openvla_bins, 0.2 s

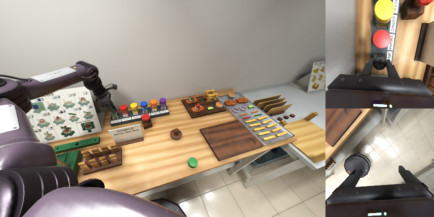R 582 227 272, 0 71 70, 94 24 -25, 110. L -333 1 726, 18 66 73, 27 68 -68, 38. Base. Head 20 44. Camera 622, 0 -72 -70

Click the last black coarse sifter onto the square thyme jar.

128 128 129 128 128 128 255 127 126 127 128 128 128 47 128 128 128 128 128
